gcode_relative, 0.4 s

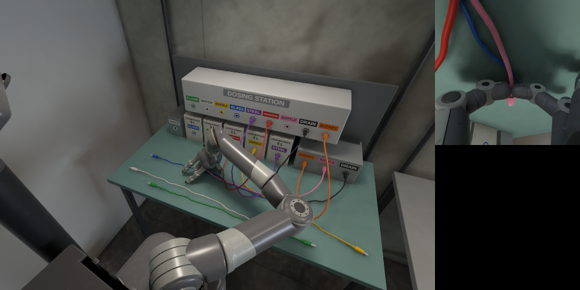R 564 247 833, 13 35 -93, -87 49 6, 0, tips 0 -6 157, 30 114 166, 0 15 158, -30 103 172. Base. Camera -73 -213 1648, 65 40 -65, 50 -86 -2

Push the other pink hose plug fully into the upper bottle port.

G91 G1 X-0.3 Y-0.6 Z28.4
M100 (thumb) 0.0 -5.1 4.9
M100 (index) 0.0 -3.5 2.3
M100 (middle) 0.0 7.6 7.4
M100 (ring) 0.0 -8.3 4.2
